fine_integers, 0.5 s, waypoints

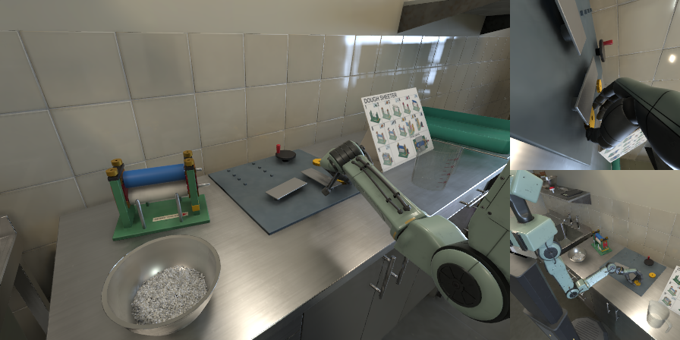R 434 -415 31, -25 -65 -71, 87 -48 13, 34, tips 16 30 147, 27 92 150, 6 75 147, -16 81 146. Base. Camera 209 378 448, 55 -71 -45, -79 -61 -2
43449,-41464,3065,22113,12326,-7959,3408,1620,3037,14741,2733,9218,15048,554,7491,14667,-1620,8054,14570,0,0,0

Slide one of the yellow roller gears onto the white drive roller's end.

46009,-39861,9239,22152,12619,-6706,2671,2064,3417,14728,2681,7773,14820,553,8278,14915,-1623,8045,14573,-6,0,0
